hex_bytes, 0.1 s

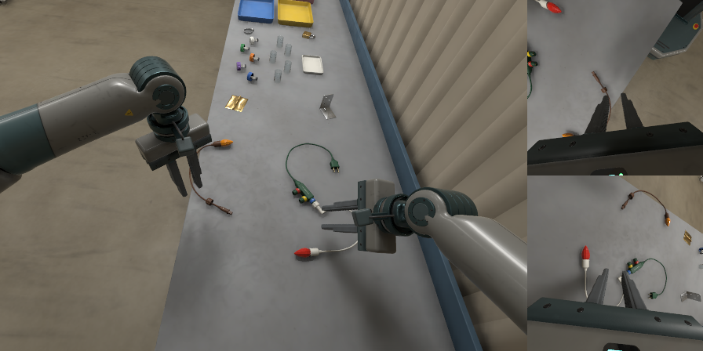R 197 543 290, -33 85 40, 4 -41 91, 31. L -126 527 351, 7 100 -6, -78 2 -63, 28. Camera 626, 7 80 59, 100 -8 0

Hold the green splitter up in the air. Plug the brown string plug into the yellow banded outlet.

8218768647A886495AC258597B5844809814755C74
